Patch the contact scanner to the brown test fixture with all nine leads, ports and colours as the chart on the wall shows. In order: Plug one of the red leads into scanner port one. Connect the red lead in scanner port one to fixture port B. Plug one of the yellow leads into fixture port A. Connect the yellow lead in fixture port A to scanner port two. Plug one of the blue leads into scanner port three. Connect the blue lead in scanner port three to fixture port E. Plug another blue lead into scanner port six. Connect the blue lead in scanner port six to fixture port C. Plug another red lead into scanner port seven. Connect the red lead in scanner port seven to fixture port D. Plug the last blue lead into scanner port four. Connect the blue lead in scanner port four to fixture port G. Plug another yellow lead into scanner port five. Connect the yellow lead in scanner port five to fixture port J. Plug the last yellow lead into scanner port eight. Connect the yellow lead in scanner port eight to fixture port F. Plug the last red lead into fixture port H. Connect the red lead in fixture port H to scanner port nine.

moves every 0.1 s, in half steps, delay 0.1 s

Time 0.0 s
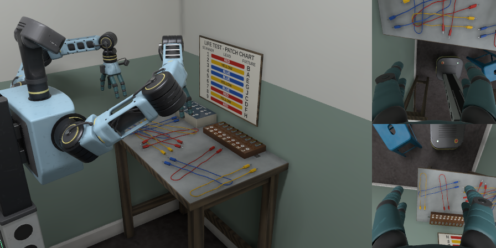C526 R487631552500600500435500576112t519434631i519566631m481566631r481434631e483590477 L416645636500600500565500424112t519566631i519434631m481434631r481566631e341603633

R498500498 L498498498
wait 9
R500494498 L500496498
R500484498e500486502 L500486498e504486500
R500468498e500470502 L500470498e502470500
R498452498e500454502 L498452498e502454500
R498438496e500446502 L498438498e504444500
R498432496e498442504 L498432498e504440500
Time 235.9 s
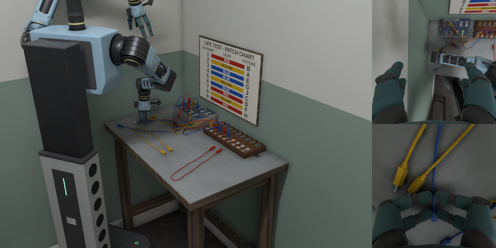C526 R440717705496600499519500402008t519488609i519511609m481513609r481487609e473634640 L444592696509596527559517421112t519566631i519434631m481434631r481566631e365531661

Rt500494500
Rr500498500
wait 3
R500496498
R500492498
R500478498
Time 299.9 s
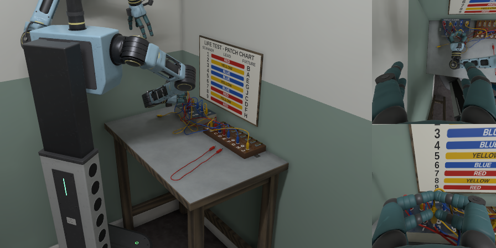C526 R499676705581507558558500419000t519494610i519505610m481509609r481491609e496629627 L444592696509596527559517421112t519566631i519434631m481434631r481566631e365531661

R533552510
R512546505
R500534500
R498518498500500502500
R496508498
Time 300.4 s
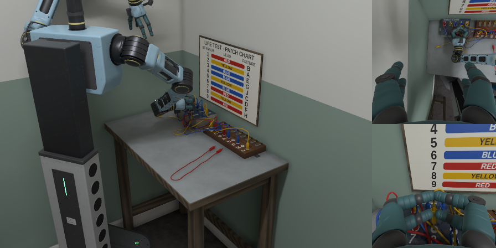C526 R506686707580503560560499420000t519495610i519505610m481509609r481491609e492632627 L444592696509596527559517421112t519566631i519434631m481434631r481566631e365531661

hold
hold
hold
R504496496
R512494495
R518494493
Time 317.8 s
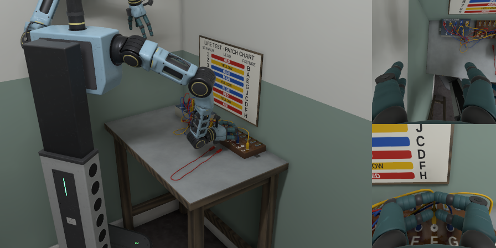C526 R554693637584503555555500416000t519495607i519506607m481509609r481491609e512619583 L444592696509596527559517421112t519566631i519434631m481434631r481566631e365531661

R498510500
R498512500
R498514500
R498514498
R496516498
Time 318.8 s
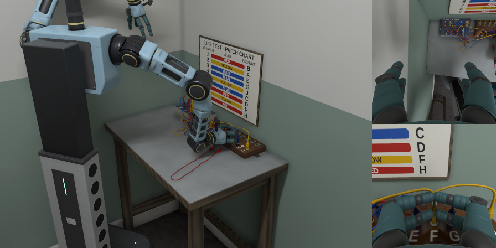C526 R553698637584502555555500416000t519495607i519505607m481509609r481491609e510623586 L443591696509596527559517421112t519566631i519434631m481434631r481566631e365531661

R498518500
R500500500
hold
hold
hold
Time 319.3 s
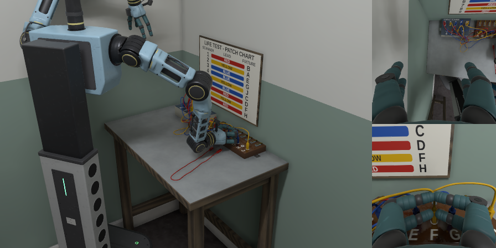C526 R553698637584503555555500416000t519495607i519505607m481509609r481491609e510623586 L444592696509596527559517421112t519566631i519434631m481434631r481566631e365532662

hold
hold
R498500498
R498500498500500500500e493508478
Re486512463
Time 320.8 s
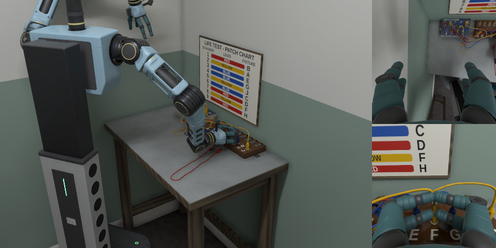C526 R553698637584503555555500416000t519495607i519505607m481509609r481491609e500631568 L444591696509596527559517421112t519566631i519434631m481434631r481566631e365532662

Re426546462
R498498498e418550468
Re415550476
R500500496e431540485
hold
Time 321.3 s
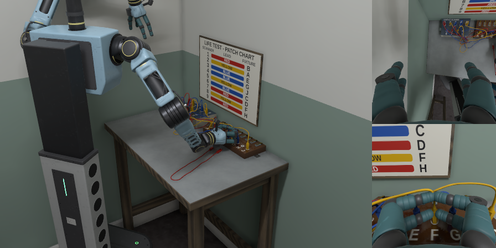C526 R553698637583503555555500417000t519495607i519505607m481509609r481491609e486639560 L444591696509596527559517421112t519566631i519434631m481434631r481566631e365531662

hold
hold
hold
R492498494
R483496489t500506494i500489490m500485487r500514487
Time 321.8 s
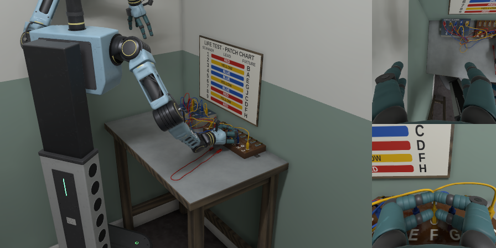C526 R553698637583503555555501416000t519495607i519505607m481509609r481491609e480642559 L444591696509596527559517421112t519566631i519434631m481434631r481566631e365532661

R461486474502502502500t500495499i500501498m500498495r500502495
R438472459508504506500t500486501i500514501m500510499r500489499
R415442440523510513500t500483502i500518502m500513499r500486499
R411414434541520522500t500484502i500516502m500514502
R429412442562534537500t500492501i500509501r500492501
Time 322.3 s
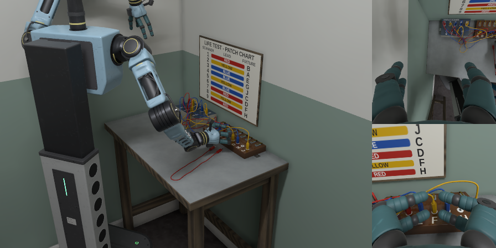C526 R544693630585504552552509415021t519481609i519518608m481518608r481482609e476639552 L444591696509596527559517421112t519566631i519434631m481434631r481566631e364531661

R456422454577544550500t500498500
R480440465587548560500i500501500
R493452472593550563500
R497460476597550565500
R497464480599552563500
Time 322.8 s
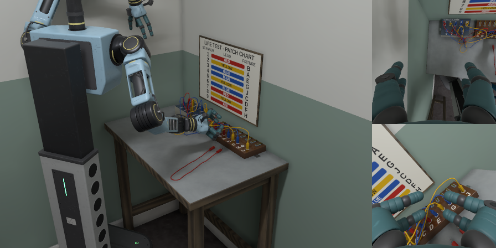C526 R537680621594517530512566426031t519477609i519523609m481523609r481477609e462635541 L444592696509596527559517421112t519566631i519434631m481434631r481566631e365532662

R501472484599552563500
R507482488597552563500
R508506492589554566500
R504528492582554570500
R492544492570554575500
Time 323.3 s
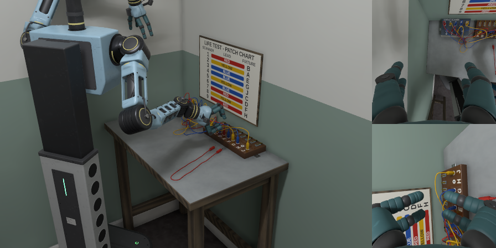C526 R538678617588545515457589488031t519477609i519523609m481523609r481477609e453638543 L444591696509596527559517421112t519566631i519434631m481434631r481566631e365532662

R482550493560552577500
R474552493548550580500
R472554495536550582500
R474556497524546585500
R476558497514544585500
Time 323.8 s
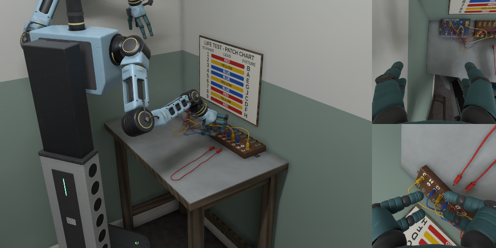C526 R535689616558581511423550539031t519477609i519523609m481523609r481477609e454644549 L444591696509596527559517421112t519566631i519434631m481434631r481566631e365532661

R478560499504540586500
R482560499500536580500
R484552499497530566500
R488540499496520546500
R492524498497512526500
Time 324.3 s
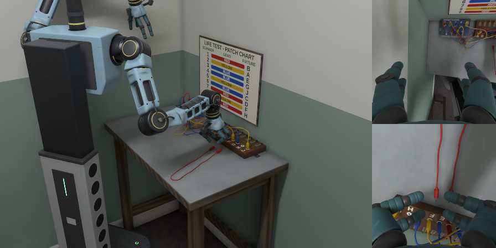C526 R530702615511599505421506562031t519477609i519523609m481523609r481477609e466649561 L444592696509596527559517421112t519566631i519434631m481434631r481566631e365532661

hold
hold
hold
hold
R498524500502500498500t500505500i500495500m500495500r500505500e490506507
R498550498504500496500e482508509
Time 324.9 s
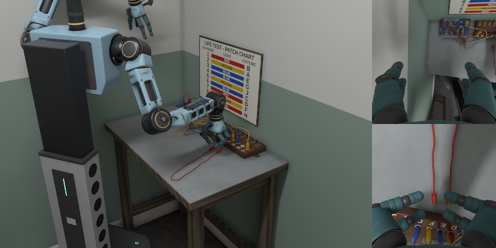C526 R529704615503600503423500564031t519477609i519523609m481523609r481477609e469650564 L444591696509596527559517421112t519566631i519434631m481434631r481566631e365532661

R496566498504502494500t500505500i500495500m500495500r500505500
R496564498504502494500t500505500i500495500m500495500r500505500
R496550498t500505500i500495500m500495500r500505500
R496534498t500505500i500495500m500495500r500505500
Rt500505500i500495500m500495500r500505500
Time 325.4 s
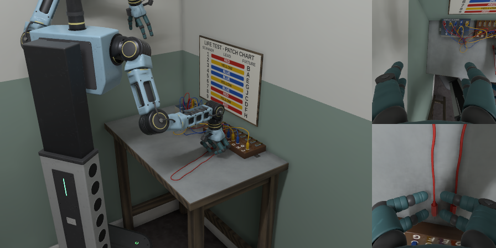C526 R529715615505600505424501565016t519484609i519516609m481516609r481484609e466652566 L444592696509596527559517421112t519566631i519434631m481434631r481566631e365531661

R498508500t500505500i500495500m500495500r500505500
Rt500505500i500495500m500495500r500505500
Rt500505500i500495500m500495500r500505500
R498498498t500505500i500495500m500501500r500499500
Rt500505500i500495500
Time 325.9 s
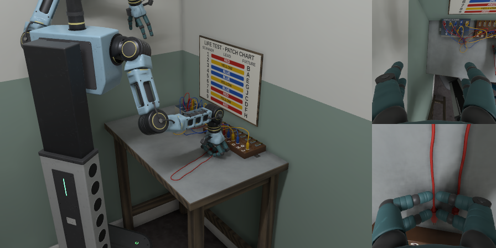C526 R529718615506600506424501565002t519492609i519510609m481510609r481490610e465652566 L444591696509596527559517421112t519566631i519434631m481434631r481566631e365531661

Rt500505500i500495500m500501499r500499499
Rt500506500i500494500
Rt500504499i500494499
Rt500504496i500493495m500494497r500506497
Rt500505495i500492494m500493497r500507497
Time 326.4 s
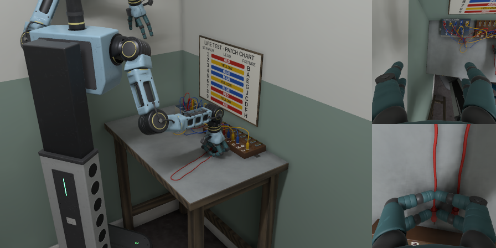C526 R529717615506600506424501565000t519495612i519508611m481511609r481489609e466652566 L444591696509596527559517421112t519566631i519434631m481434631r481566631e365531661

Rm500494497r500506497
R498492500
R498480500i500492494
R498462500t500506495m500494496r500506496
R498452498t500505496i500494495m500498499r500502499
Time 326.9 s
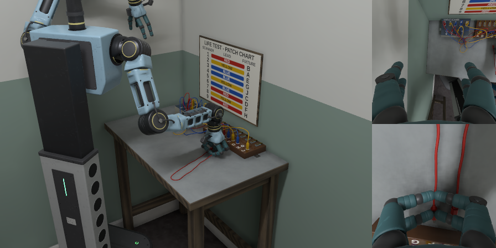C526 R529716615506600506424501565000t519495611i519507611m481507607r481493607e465652566 L444592696509596527559517421112t519566631i519434631m481434631r481566631e365531661

R498460498
Ri500493494m500499499r500502499
Rt500506496i500492494m500498499
Ri500491493m500497498r500503498
Rt500506495r500503498
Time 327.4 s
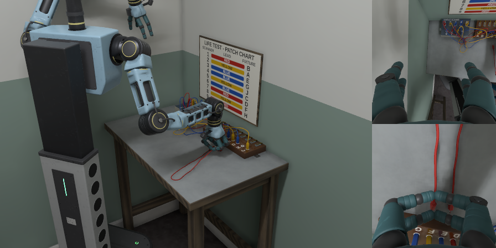C526 R529710615506600506424501565000t519495610i519508611m481507607r481493607e466651564 L444591696509596527559517421112t519566631i519434631m481434631r481566631e365531661

Rt500507495i500490493m500496498r500504498
Ri500489492m500496497r500504497
R498494500t500505496i500492493m500498498r500502498
R498490500t500495498i500501496m500505500r500495500
R498484500t500487499i500512498m500514502r500486502
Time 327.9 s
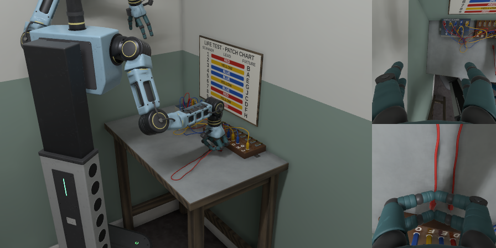C526 R529710615506600506424501565000t519495610i519508610m481506607r481494607e466651564 L444592696509596527559517421112t519566631i519434631m481434631r481566631e365531661

R498478498t500484499i500515499m500516502r500484502
R498478498t500486500i500514501m500513502r500487502
R498480498t500492500
R498486500
hold
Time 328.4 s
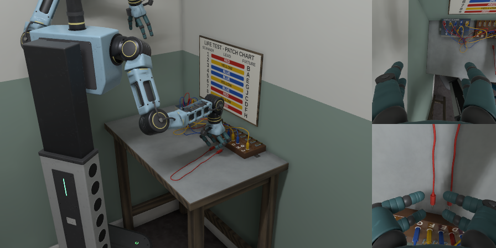C526 R529706615506600506424501565029t519477609i519522609m481522609r481478609e466651564 L444592696509596527559517421112t519566631i519434631m481434631r481566631e365531661

hold
hold
R496522498502504500500t500505500i500495500m500495500r500505500
R498544496502508500500
R498558494502510502500t500505500i500495500r500505500e487512517
R498558496502510500500t500505500i500495500m500495500r500505500
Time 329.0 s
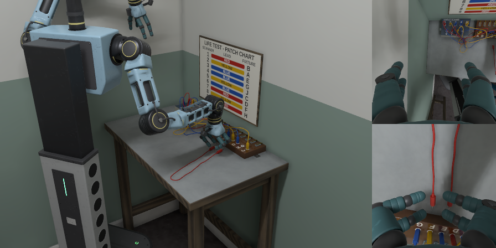C526 R529709615506600506425500566024t519480609i519520609m481520609r481480609e466651564 L444592696509596527559517421112t519566631i519434631m481434631r481566631e365531661

R498544496t500505500i500495500m500495500r500505500
R496530498t500505500i500495500m500495500r500505500
R498516498t500505500i500495500m500495500r500505500
Rt500505500i500495500m500495500r500505500
Rt500505500i500495500m500495500r500505500
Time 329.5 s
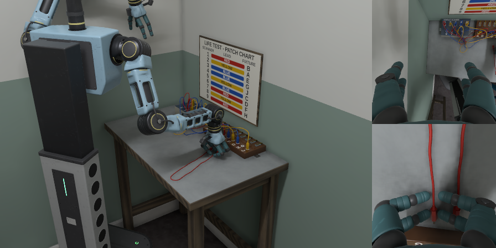C526 R529718615506600507428499570010t519487609i519513609m481513609r481487609e464652567 L444592696509596527559517421112t519566631i519434631m481434631r481566631e365531661

Rt500505500i500495500m500495500r500505500
Rt500505500i500495500m500501500r500499500
Rt500505500i500495500
Rt500505500i500495500
Ri500494500
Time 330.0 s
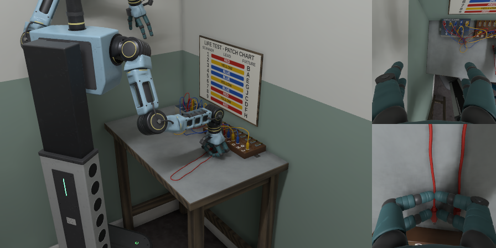C526 R529718615506600507428500570000t519494610i519508610m481512609r481489610e464652567 L444591696509596527559517421112t519566631i519434631m481434631r481566631e365532661

Rt500503497i500495496m500494497r500506497
Rt500504496i500493495m500493497r500507497
Rm500494497r500507497
R498500498i500495496m500496498r500504498
R498492498
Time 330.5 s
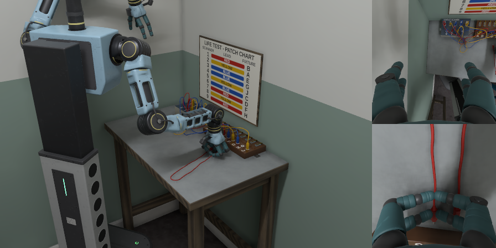C526 R529718615506600507428500570000t519494610i519507610m481510608r481490609e464652567 L444592696509596527559517421112t519566631i519434631m481434631r481566631e365532661

R498482498
R498464500
R496452500
R496460500
R496476498i500494496m500498499r500502499
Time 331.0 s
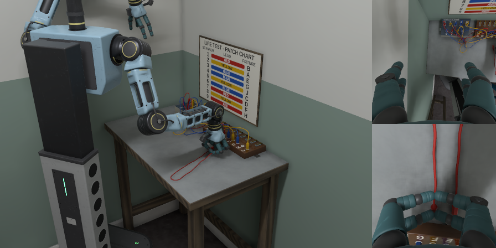C526 R529713615506600507428500570000t519495610i519508610m481507607r481493607e464652565 L444592696509596527559517421112t519566631i519434631m481434631r481566631e365532661

R498490498i500493496
Rt500505496i500492495m500497498r500503498
Ri500492494m500497498r500503498
Rt500506496i500491494m500496498r500504498
Rt500506495i500491493m500496497r500504497
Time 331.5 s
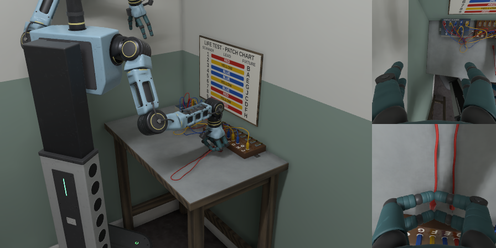C526 R529711615506600507428500570000t519495610i519507610m481506607r481494607e465652565 L444592696509596527559517421112t519566631i519434631m481434631r481566631e365532661

Rt500507495i500490493m500495497r500505497
Ri500490492r500505496
Rm500495496
R498494500t500502496i500495494m500499498r500501498
R498488500t500491499i500506498m500509501r500491501
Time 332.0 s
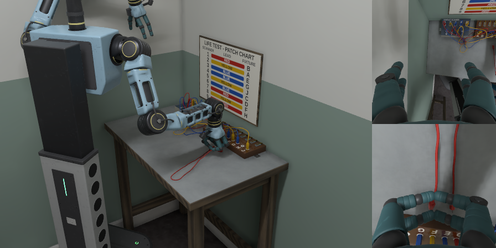C526 R529710615506600507428500570000t519495609i519507610m481506607r481494607e465652565 L444591696509596527559517421112t519566631i519434631m481434631r481566631e365531661

R498480500t500485500i500514500m500516503r500484503
R498476498t500486501i500516501m500516503r500484503
R498478498t500488501
R498482498t500494500i500506500
Rr500498500
